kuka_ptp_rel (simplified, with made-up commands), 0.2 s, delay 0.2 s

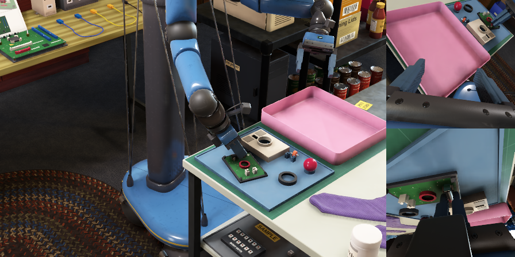R joints 48 -5 90 32 -91 79, 371 -348 36, 32 41 -85, -79 62 0, 11. L joints 0 -10 105 49 -78 114, 431 61 133, 25 -74 -62, -91 -41 13, 94. Torso joints 750. Base. Camera 1014 -1709 1093, -42 72 -55, 86 51 0

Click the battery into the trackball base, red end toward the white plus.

R: PTP_REL {A1 0.00, A2 0.02, A3 -0.20, A4 0.00, A5 0.16, A6 -0.10}
R: GRIP(20.9)
